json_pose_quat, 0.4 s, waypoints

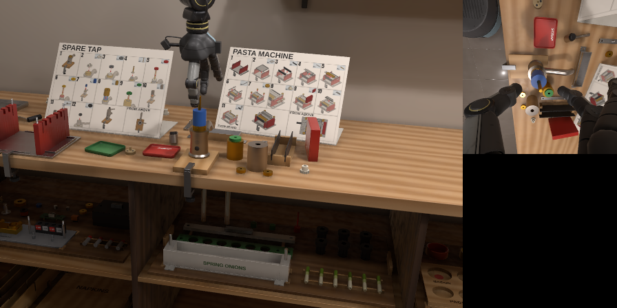R 664 -421 207, 11 -1 -99, 99 3 10, 70, tips 0 -47 176, 30 124 157, 0 46 178, -30 121 160. Camera -794 -851 600, 91 21 -35, 23 -97 3
{"arm": {"position": [0.664, -0.421, 0.207], "rotation": [0.040, 0.697, 0.716, 0.035], "gripper": 0.070, "thumb": [0.000, -0.047, 0.176], "index": [0.030, 0.124, 0.157], "middle": [0.000, 0.046, 0.178], "ring": [-0.030, 0.121, 0.160]}}

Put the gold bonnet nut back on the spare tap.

{"arm": {"position": [0.669, -0.428, 0.242], "gripper": 0.071, "thumb": [0.000, -0.048, 0.176], "ring": [-0.030, 0.124, 0.157]}}
